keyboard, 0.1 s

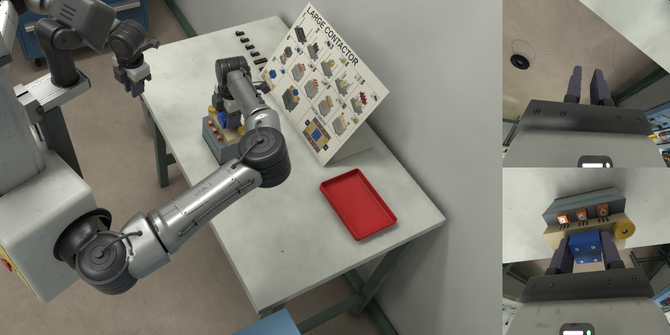R 31 1055 943, 0 100 0, 47 0 -88, 46. L -235 1013 989, 0 100 0, 74 0 -67, 18. Base. Camera 1188, 7 81 59, 100 -9 0

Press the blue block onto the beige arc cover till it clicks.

R> d1 r11
